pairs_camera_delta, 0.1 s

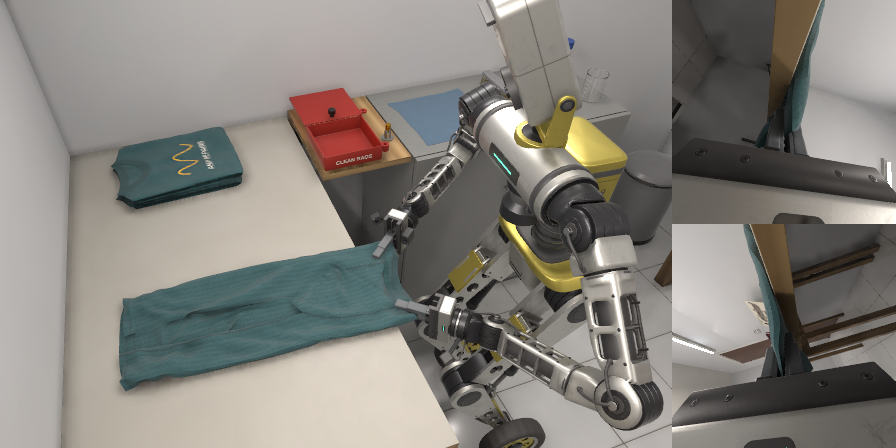R 105 80 1326, -54 63 -56, 11 71 69, 5. L 148 188 1210, -90 -22 36, -11 -71 -70, 3. Base. Camera 1748, -1 -73 -68

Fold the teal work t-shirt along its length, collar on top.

R: position x=-1 y=-2 z=-3 rotation rx=+1.9 ry=+3.9 rz=-4.3 grip=+1 | L: position x=-1 y=-1 z=-2 rotation rx=+1.8 ry=+3.9 rz=-4.2 grip=-3 | base forward=+0 left=+0 turn_left=+0.0
